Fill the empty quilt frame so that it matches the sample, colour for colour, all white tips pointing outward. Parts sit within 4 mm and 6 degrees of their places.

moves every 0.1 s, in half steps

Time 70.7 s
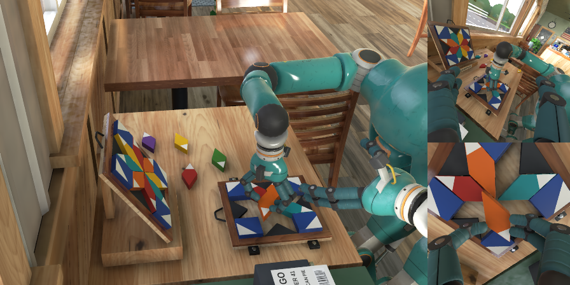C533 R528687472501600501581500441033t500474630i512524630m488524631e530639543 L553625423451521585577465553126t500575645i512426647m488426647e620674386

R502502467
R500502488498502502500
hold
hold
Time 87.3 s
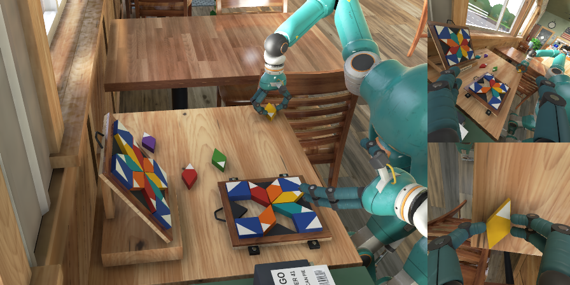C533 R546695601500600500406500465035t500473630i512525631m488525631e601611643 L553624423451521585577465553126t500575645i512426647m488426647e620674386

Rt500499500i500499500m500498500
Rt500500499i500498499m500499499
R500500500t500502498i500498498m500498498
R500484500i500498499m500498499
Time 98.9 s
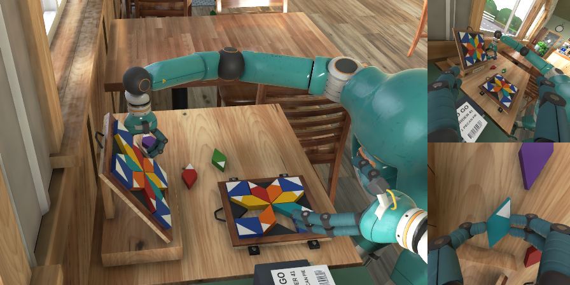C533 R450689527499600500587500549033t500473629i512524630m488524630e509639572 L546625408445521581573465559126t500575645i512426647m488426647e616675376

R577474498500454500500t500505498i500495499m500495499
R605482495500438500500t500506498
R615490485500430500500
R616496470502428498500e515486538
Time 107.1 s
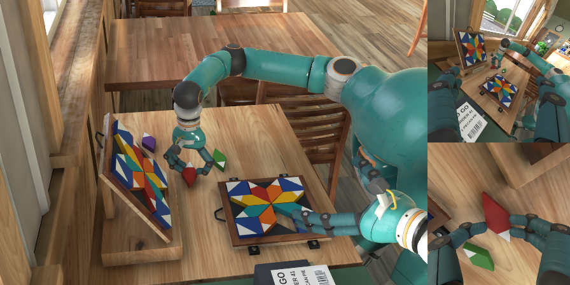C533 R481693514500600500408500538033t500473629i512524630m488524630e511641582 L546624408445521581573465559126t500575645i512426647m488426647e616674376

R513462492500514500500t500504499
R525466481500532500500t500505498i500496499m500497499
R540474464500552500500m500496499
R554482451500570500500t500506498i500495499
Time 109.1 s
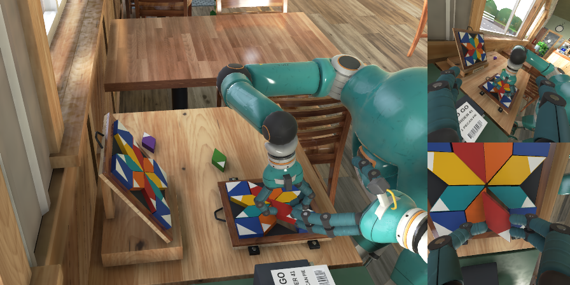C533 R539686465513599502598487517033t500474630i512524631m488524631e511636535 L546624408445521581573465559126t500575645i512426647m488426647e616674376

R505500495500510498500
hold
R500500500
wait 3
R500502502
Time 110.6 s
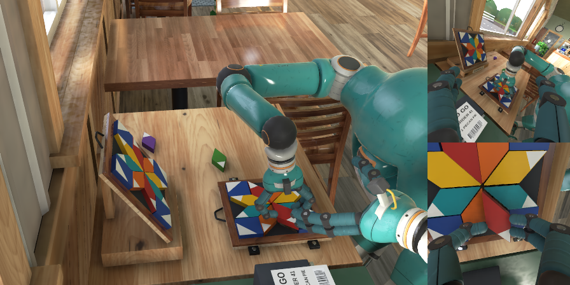C533 R539689465514599502598486512033t500474630i512524631m488524631e511637536 L546624408445521581573465559126t500575645i512426647m488426647e616674376

R505508505498500521500
R507506507497500525500
R503508506497500515500
R500510502
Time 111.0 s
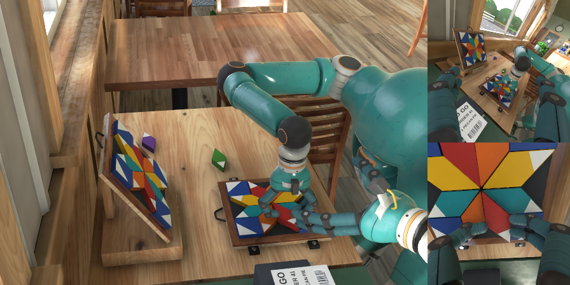C533 R540691466500600500599500512033t500474630i512524631m488524631e511635535 L547624408445521581573465559126t500575645i512426647m488426647e616674376

R500508500
hold
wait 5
Rt500504498i500496498m500497499
R500498500t500501500i500499500m500499500
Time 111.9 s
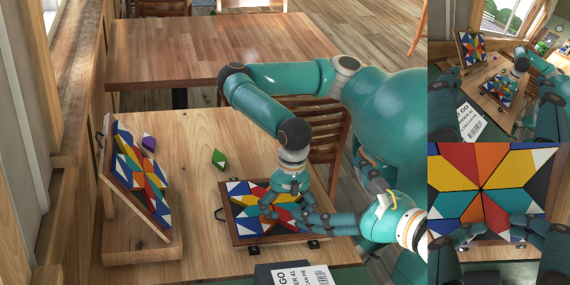C533 R540692466500600500599500512033t500474630i512524631m488524631e511636535 L546624408445521581573465559126t500575645i512426647m488426647e616674376

R500496500t500499500i500501500m500501500
R500494500t500497500i500503500m500503500
R500482500t500496500i500504500m500504500
R500470500500500502500t500494500i500507500m500507500
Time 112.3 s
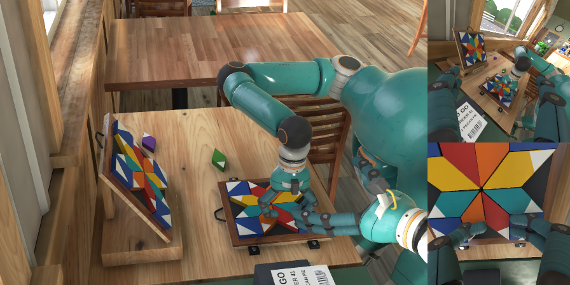C533 R540691466500600500599500512036t500472630i512525631m488526631e511634535 L546624408445521581573465559126t500575645i512426647m488426647e616674376

R499466506498500502500
R496468513495500505500
R494456522489500508500
R492440532486500513500
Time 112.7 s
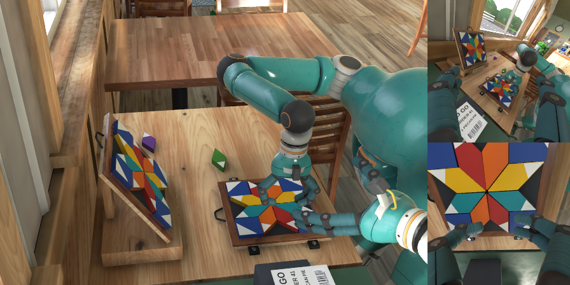C533 R539682469496600495599504512047t500467630i512531631m488532631e511630539 L546625408445521581573465559126t500575645i512426647m488426647e616674376

R492432542481500516500
R489430549477500519500
R486430554473500521500
R486434557474500523500
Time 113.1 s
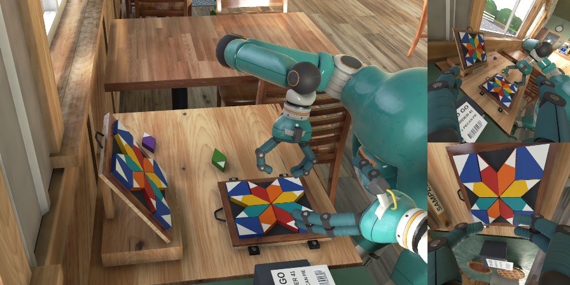C533 R536666479482596478598520510047t500467630i512532631m488532631e511622556 L546624408445521581573465559126t500575645i512426647m488426647e616674376

R488444555475500521500e516468595
R490456547479500518500e515480583
R492470532484500513500e515490556
R495484517491500508500e508496533
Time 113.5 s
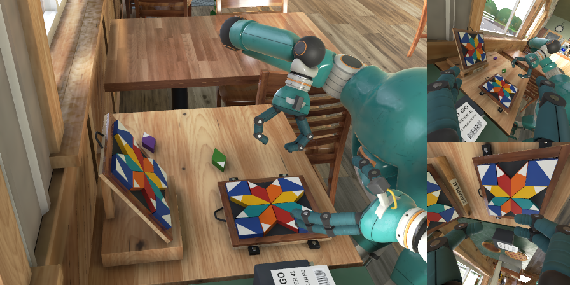C533 R534656488470588463594534505047t500467630i512532631m488532631e514617573 L546624408445521581573465559126t500575645i512426647m488426647e616674376

R497492507496500503500
hold
hold
hold
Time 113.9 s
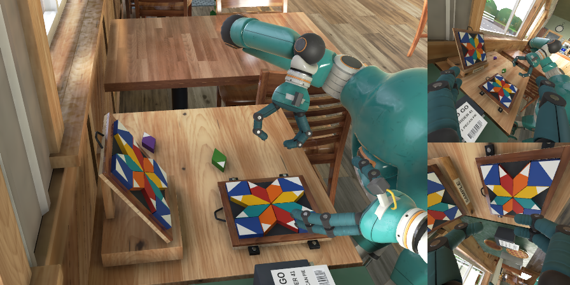C533 R533655489468587461593536504047t500467630i512532631m488532631e514617575 L546624408445521581573465559126t500575645i512426647m488426647e616674376

hold
hold
hold
hold
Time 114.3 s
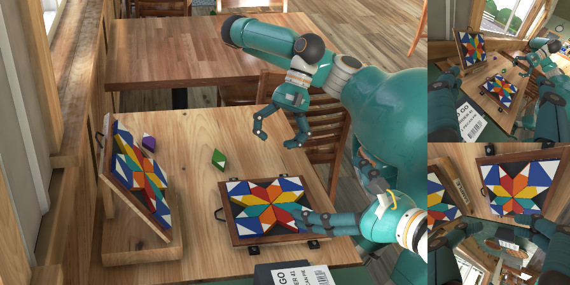C533 R533655489469587461593536504047t500467630i512532631m488532631e514617575 L546624408445521581573465559126t500575645i512426647m488426647e616674376

hold
hold
hold
hold
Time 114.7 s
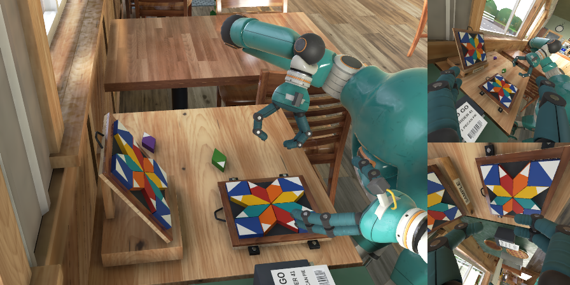C533 R533655489469587461593536504047t500467630i512532631m488532631e514617575 L546624408445521581573465559126t500575645i512426647m488426647e616674376

done
